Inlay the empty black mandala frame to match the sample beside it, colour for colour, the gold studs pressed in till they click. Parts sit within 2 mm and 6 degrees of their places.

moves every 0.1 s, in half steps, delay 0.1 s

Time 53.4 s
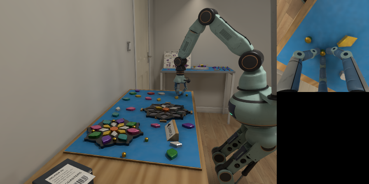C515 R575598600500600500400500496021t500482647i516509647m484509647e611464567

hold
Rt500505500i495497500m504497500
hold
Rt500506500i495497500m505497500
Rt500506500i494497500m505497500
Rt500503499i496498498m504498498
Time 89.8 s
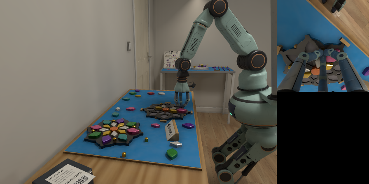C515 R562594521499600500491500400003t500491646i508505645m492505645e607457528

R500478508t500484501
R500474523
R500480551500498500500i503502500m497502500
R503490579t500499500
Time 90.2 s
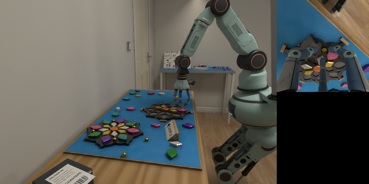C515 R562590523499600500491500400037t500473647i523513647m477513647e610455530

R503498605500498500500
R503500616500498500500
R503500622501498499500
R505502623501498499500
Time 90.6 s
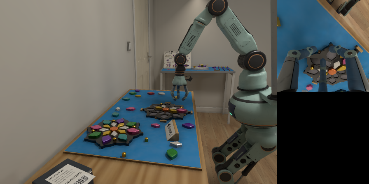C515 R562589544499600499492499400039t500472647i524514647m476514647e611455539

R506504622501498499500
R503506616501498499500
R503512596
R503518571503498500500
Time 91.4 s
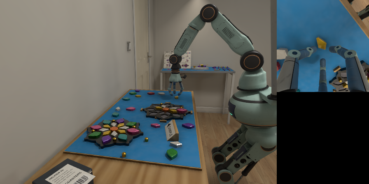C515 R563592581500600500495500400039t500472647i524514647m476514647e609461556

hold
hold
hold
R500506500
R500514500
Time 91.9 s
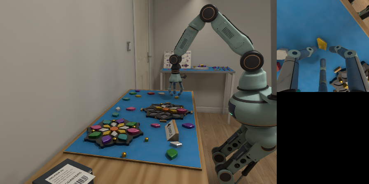C515 R563592581500600500495500400039t500472647i524514647m476514647e609461556

R501520501
R501522501500498500500
R501520501
R500516500
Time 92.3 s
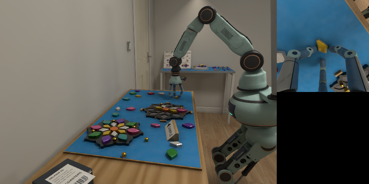C515 R563597581500600500496500400039t500472647i524514647m476514647e607463557

R500508500
R500502500
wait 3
Rt500506500i496498500m504497500
hold
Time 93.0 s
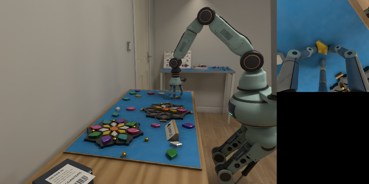C515 R563598582500600500496500400039t500472647i524514647m476514647e606464558

Rt500506500i496498500m504497500
Rt500505500i496497500m505497500
Rt500502499i498498499m502499499
hold
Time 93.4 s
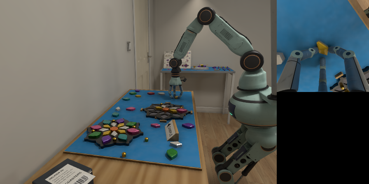C515 R563598582500600500496500400030t500478647i521513647m481511647e606464558

R500496500
R500490500
R499476499500504500500
R497456494500512500500
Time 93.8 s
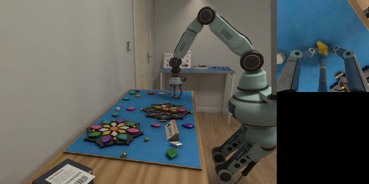C515 R563597582500600500496500400029t500478647i521513647m482510646e606463557

R494452483500528500500
R491466469501552499500
R487482459501572499500
R484494451501586499500
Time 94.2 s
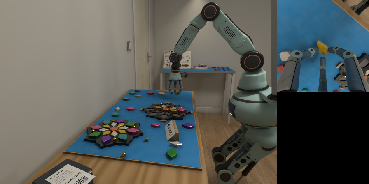C515 R562589578500600500473501404029t500478647i521513647m482510646e610458553

R483498446501594499500
R483500446501598499500
R483500446501598499500
R481500445501598499500
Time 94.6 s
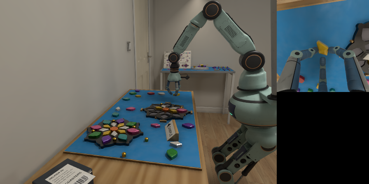C515 R559588566502600501418502443029t500478647i521513647m482510646e609458548

R483500446501596499500
R483500446500596497500
R483500443499600499500
R484500445499600499500
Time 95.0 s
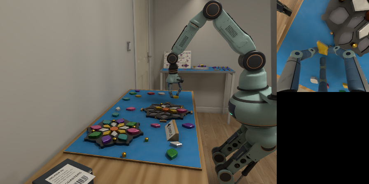C515 R555588554504600500401504513029t500478647i521513647m482510646e607458543

R484500448499596499500
R483500446499596499500
R484500445500598500500
R484500445500598500500
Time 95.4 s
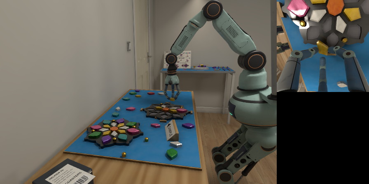C515 R552588542503600496436505577029t500478647i521513647m482510646e605459539

R486502449497590500500
R487508459497574500500
R490516473500554500500
R494524483500532500500
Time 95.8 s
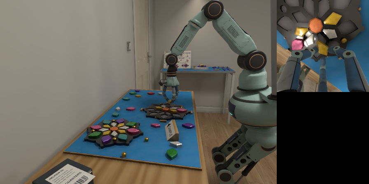C515 R549588531501600494497506600029t500478647i521513647m482510646e604460534

R499524493499512501500
R500518497
R500508500
hold
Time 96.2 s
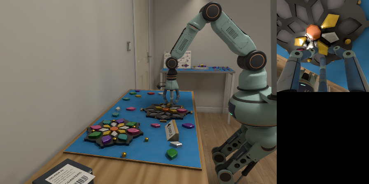C515 R548593528499600494512506599029t500478647i521513647m482510646e601462534

hold
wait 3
R501502501
R504504501500502500500
R503504500
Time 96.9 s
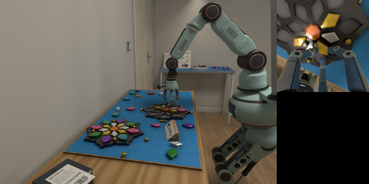C515 R548594529499600493512507599029t500478647i521513647m482510646e601463534

R500506500
R500510500
R500512500
R500508500
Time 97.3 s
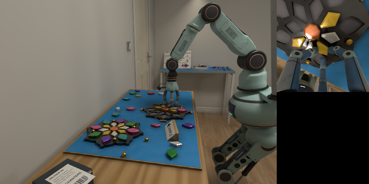C515 R548595529499600493513507599029t500478647i521513647m482510646e600463534

hold
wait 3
Rt500501500i500499500
Rt500501500i500499500
Rt500498500i502501500m498501500
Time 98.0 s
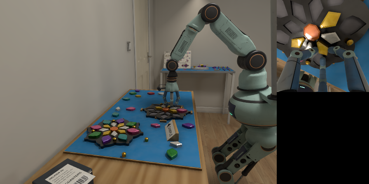C515 R548596529499600494513507599029t500478647i521513646m482510646e600464534

hold
Rt500498500
Rt500498500
R500496500
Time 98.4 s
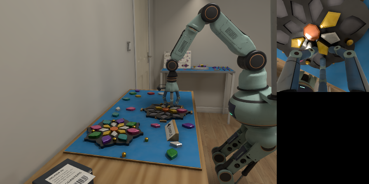C515 R548596529499600493513507599032t500477646i522513646m480511646e600464534

R500490500t500498500
R499476504t500498500i499500500
R492460511501496501500t500499500i500499500m499501500
R479460530504488504500
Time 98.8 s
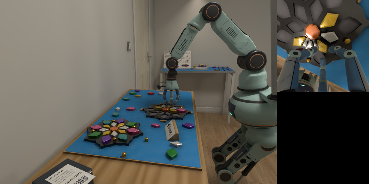C515 R547591530499600494512506599034t500474646i522513646m480511646e603461534

R462472552509480508500m498501501
R445486572510472513500
R432496591510466516500
R430500596511464517500
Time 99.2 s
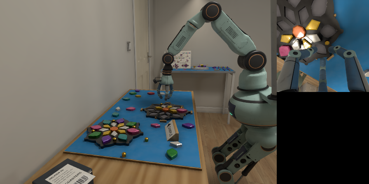C515 R536587545491600499491500600035t500474646i522513646m478512647e602462539

R427500602511462520500
R427502602507462521500
R428502601507464521500
R427502605506464523500
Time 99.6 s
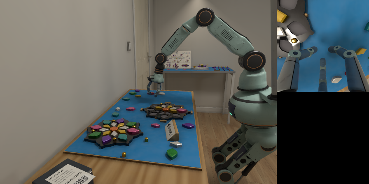C515 R521587564478598501467492594035t500474646i522513646m478512647e598467546

R427502602504464524500
R427504602503462523500
R431508598500464523500
R438514588499468521500
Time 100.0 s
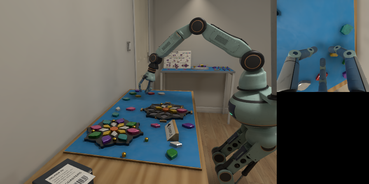C515 R505587586464593495444483581035t500474646i522513646m478512647e593478559

R451520569500476517500
R469520543500484511500
R483516520499492507500
R493508507
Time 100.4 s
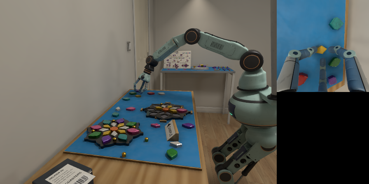C515 R495591599456589487434477571035t500474646i522513646m478512647e589493569

hold
R500502500
hold
hold
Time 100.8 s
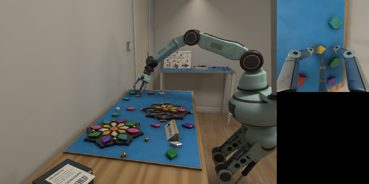C515 R495591600455588487434477571035t500474646i522513646m478512647e589494570

hold
R493506499500496500500t500498500i502501500m498501500
R487512496500494500500
R483518494500494500500
R483522494501494501500
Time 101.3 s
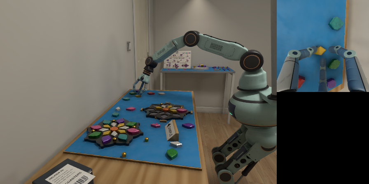C515 R493593599455588486432477570038t500473646i523513646m477513647e588497571

R490520496
R497514500
R500506500
R500502500
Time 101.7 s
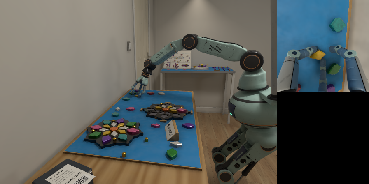C515 R491597598455588485430476568039t500472647i524514646m476513647e586501571

hold
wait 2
Rt500505500i496498500m505498500
hold
Rt500505500i496498500m505498500
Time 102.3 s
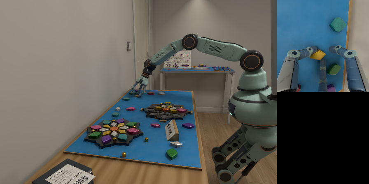C515 R491597598455588485431476568038t500473646i524513646m477513647e586501571

Rt500505500i496498500m505497500
Rt500499500i496498500m500499499
Rt500502499i499499499m503497498
R500496500
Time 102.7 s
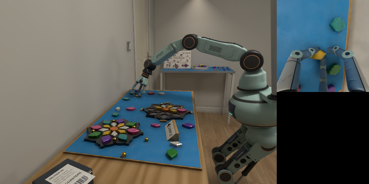C515 R491597598455588485431476568029t500477647i519511647m480513648e586501571

R500488500t500504499i500500499
R503474494500498500500
R506456486499494499500
R514452463499486499500
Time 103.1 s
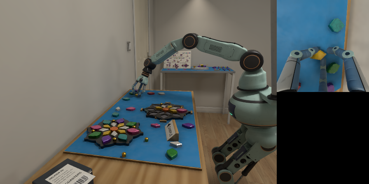C515 R492592598455588485430476567028t500477647i518510645m481512647e588497570

R527464436500476500500
R536478409500468500500
R543490391499460499500
R548498381499456499500
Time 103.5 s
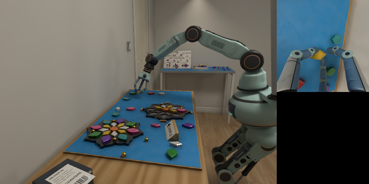C515 R497586585458588478420476555028t500477647i518511645m481513647e590487565

R550500375499454499500
R548500378499454499500
R548500375499454499500
R549500374499454499500
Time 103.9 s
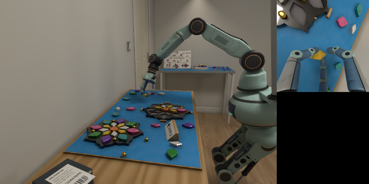C515 R508586558468588466406476526028t500477647i518511645m481513647e592478556

R549500374499452499500
R548500378499454499500
R546500380499456499500
R545502384499458499500
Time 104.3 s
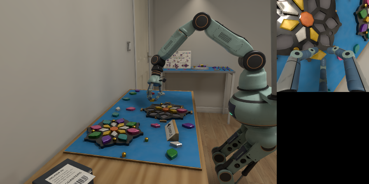C515 R519586530482588457403476492028t500477647i518511645m481513647e594472545

R541510397499460499500
R532516419499468499500
R521526448499480499500
R510526473500490500500
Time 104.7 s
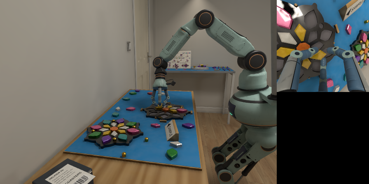C515 R529588508495588454409477465028t500477647i518511645m481513647e593471536

R504520490
R500508500
hold
R500500500
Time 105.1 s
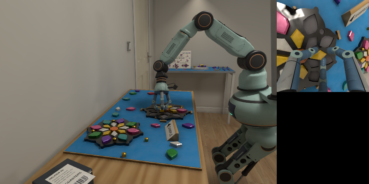C515 R530592504497589454411477461028t500477647i518511645m481513647e591473534

hold
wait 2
R499504499
R499510499500502500500
R499510499
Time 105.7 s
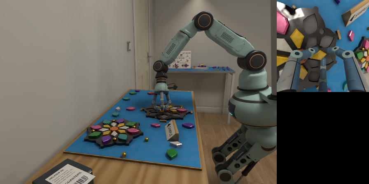C515 R530592504497588453411477461028t500477647i518511645m481513647e591474534

R500508500
R500504500
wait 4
R500502500
hold
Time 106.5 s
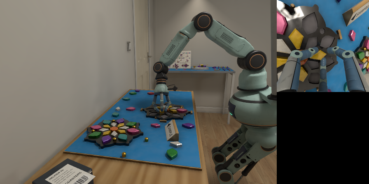C515 R530594504497588453411477462028t500477647i518511645m481513647e590475534

R500504500
R500506500
hold
hold
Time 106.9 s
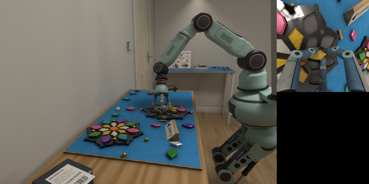C515 R530595504497588453411477462028t500478647i518511645m481513647e590475534

hold
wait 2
Rt500501500m501498500
Rt500501500m501500500
Rt500498500i502501500m498501500
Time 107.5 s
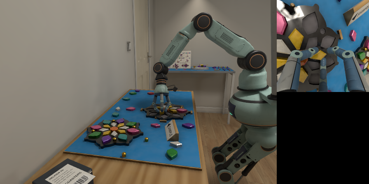C515 R530595504497588453410477462029t500478647i518511645m480513647e590475534

Rt500497500m497501500
hold
R500502500t500497500
Rt500497501
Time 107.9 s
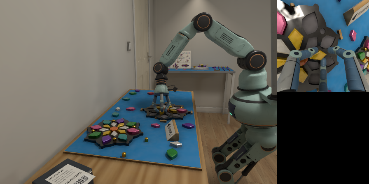C515 R530595504497588453411477462031t500477646i520511645m479514647e590475534

Rt500496501m498501500
R500498500
R500492500t500496501m497501500
R497478503499502499500t500497501m499500500
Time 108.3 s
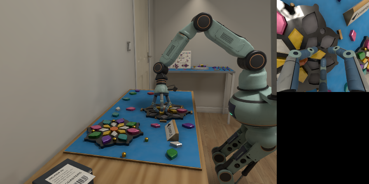C515 R530594504497588453410477462035t500473647i520512646m477515647e590475534

R489462506499504499500t500499500i501501500m500499500
R469464514497510500500t500501500i502501501
R442476524493518501500
R420490536492526503500i502501501m500499500
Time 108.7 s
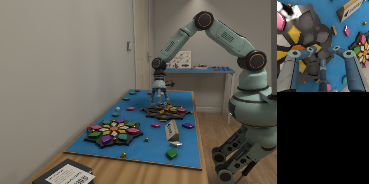C515 R525587506494588452408476468036t500473647i521512646m477514647e592473535

R401500543492532503500
R396502546490534504500
R390502548489536506500
R393502548489536506500
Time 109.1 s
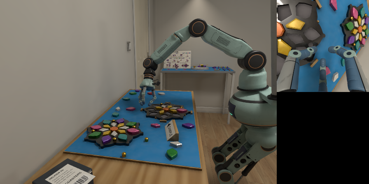C515 R503587515481584449404473492036t500474647i522513647m477513646e586482540

R393504548490536507500
R393504546492534509500
R396506546492534509500
R405512541493532507500
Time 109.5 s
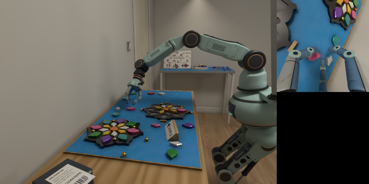C515 R479587525465579450406470518036t500474647i522513647m477513646e579498544

R427518531496524507500
R453518519496516507500
R477514509499510504500
R492508503500504503500
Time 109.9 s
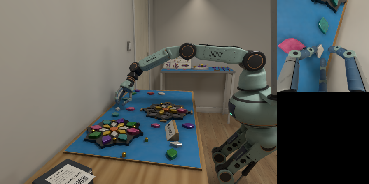C515 R465590531455576453411468534036t500474647i522513647m477513646e575515547

hold
hold
hold
hold
hold
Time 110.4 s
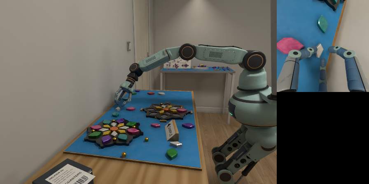C515 R465591532454575453412467534036t500474647i522513647m477513646e575516547

R493506493500502500500t500498500i502501500m498501500
R487512487
R484520484500504500500i502501500
R484522484
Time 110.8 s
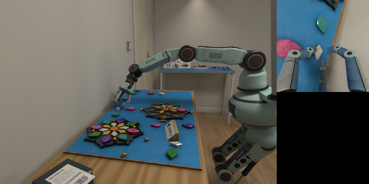C515 R463592530453576454412468535040t500472647i524514647m476514647e574518546

R490520490500502500500
R496516496
hold
hold
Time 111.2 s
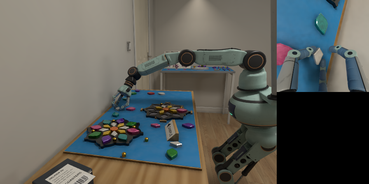C515 R461596528453576455413468537041t500472647i525514647m475514647e573525544

hold
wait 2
Rt500506500i496498500m504497500
hold
Rt500506500i496498500m504498500
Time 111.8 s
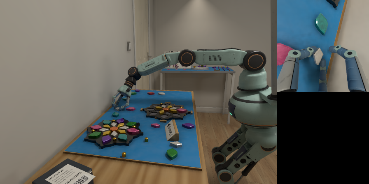C515 R461596528453576455413468537037t500475647i523513647m477513647e573525544

Rt500504500i496497500m505498500
Rt500502499i498499499m502499499
Rm502498499
R500496500
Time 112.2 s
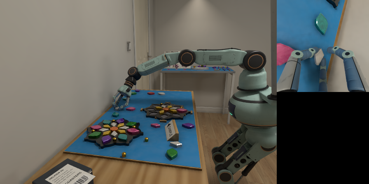C515 R461596528453576455413468537030t500478647i519511646m479513647e573525544

R500488500
R504474499
R513456496
R534454489501498501500
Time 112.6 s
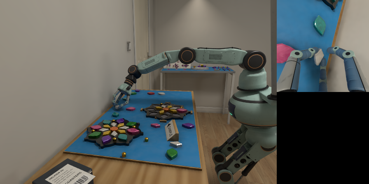C515 R462592528453575455413467537030t500478647i519511646m479513647e574521544

R559464480501494501500
R585478471501494501500
R605492466503492500500
R614498461503490500500
